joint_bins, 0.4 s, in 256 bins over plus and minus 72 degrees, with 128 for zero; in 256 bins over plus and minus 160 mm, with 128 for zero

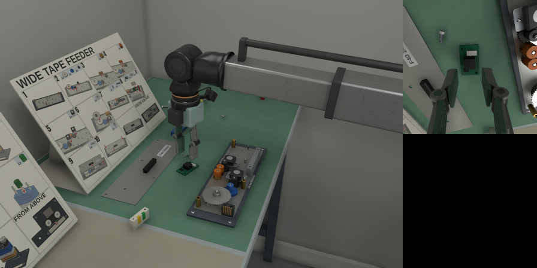R joints 4 92 190 193 0 -93 105, 890 -54 59, 0 0 -100, -95 32 0, 32. Torso joints 580. Base. Camera 578 673 561, 30 -81 -50, -94 -35 0

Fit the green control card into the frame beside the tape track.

128 127 128 128 128 129 128 85 128 128 128 128
